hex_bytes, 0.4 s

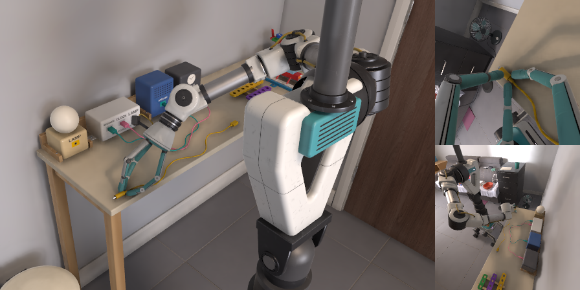R -184 814 905, -50 70 -52, 48 72 50, 15, tips 0 -14 200, 12 7 199, -12 7 199. Base. Camera 831, 5 58 81, 100 -8 0

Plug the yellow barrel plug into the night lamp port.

7FB82D82C800800800EA1800800800800800800800800800800800800
